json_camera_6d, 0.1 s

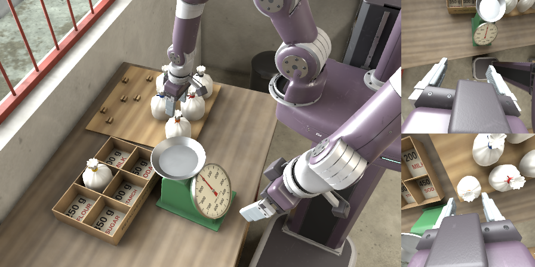R -79 -92 1268, -12 61 79, 48 -66 58, 63. L 124 124 776, -36 36 86, 63 -58 51, 94. Base. Camera 1862, -1 -66 -75
{"right": {"position": [-0.079, -0.092, 1.268], "rotation": [-0.867, -0.450, 0.213, 0.483, -0.657, 0.579], "gripper": 0.063}, "left": {"position": [0.124, 0.124, 0.776], "rotation": [-0.687, -0.726, 0.022, 0.634, -0.585, 0.507], "gripper": 0.094}, "base": [0.000, 0.000, 0.000]}

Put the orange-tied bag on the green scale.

{"right": {"position": [-0.078, -0.092, 1.270], "rotation": [-0.867, -0.450, 0.213, 0.483, -0.659, 0.577], "gripper": 0.063}, "left": {"position": [0.123, 0.124, 0.776], "rotation": [-0.688, -0.726, 0.022, 0.634, -0.585, 0.506], "gripper": 0.094}, "base": [0.000, 0.000, -0.001]}
